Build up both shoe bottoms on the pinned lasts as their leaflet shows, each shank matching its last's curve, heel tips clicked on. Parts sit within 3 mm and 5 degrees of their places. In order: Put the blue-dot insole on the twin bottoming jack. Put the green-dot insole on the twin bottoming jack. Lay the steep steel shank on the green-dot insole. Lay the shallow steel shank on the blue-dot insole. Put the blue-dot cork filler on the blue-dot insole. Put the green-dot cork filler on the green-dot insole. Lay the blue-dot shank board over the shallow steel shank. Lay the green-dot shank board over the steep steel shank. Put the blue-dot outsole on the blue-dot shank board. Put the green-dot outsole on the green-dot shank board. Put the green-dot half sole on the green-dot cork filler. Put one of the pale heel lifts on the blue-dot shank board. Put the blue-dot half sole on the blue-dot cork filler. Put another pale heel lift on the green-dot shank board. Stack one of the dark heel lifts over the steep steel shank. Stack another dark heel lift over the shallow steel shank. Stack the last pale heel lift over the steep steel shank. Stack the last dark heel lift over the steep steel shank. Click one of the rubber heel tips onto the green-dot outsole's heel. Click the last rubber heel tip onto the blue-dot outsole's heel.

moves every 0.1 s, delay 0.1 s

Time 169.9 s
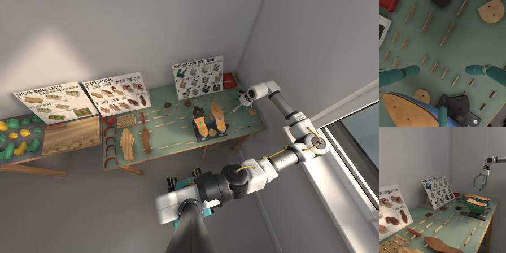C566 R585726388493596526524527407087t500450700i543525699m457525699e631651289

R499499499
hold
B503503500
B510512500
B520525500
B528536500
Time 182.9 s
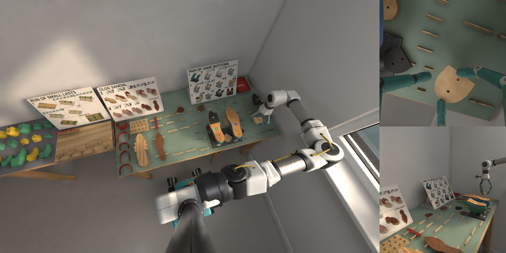C566 R620735362505600501599495511052t500472698i531515699m469515699e635641277

R448477464500487501500
R448477464500488501500
R449478463499489501500
R449478465499490501500
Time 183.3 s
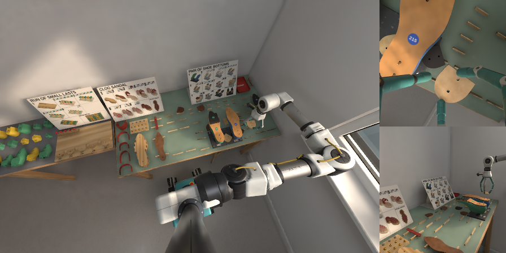C566 R602728350504600502597496525052t500472698i531515699m469515699e636637270

R454481468499490501500
R460486472499491500500
R468496477
R475507482
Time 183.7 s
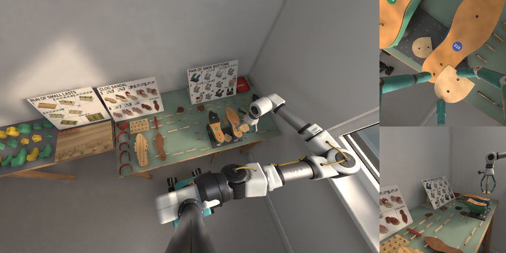C566 R587723341504600502593495536052t500472698i531515699m469515699e636635269

R484517489
R492521493500500501500
R496516497
R498508498
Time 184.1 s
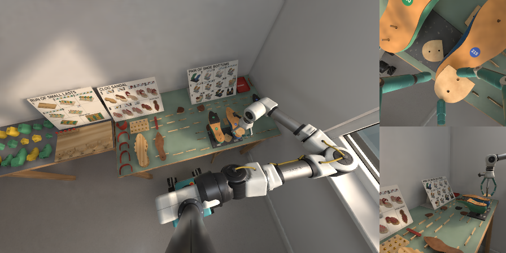C566 R583730338504600501593496536052t500472698i531515699m469515699e636636270

hold
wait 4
R500499499
hold
hold
